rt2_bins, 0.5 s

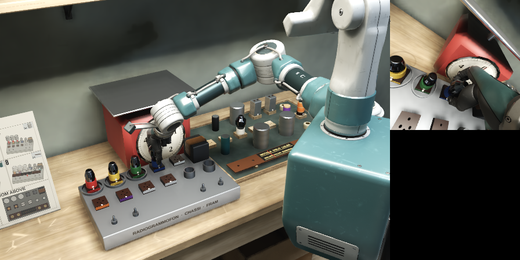R 614 -191 91, 1 0 -100, 77 -64 1, 23, tips 15 27 124, 24 66 125, 5 64 124, -10 43 56, -22 42 51. Base. Camera -49 640 779, 46 -74 -49, -86 -52 -3

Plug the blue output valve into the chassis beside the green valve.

0 129 128 136 128 128 128 233 128 128 128 128 128 128 128 128 128 128 128 128 128 128 128 128 128 128
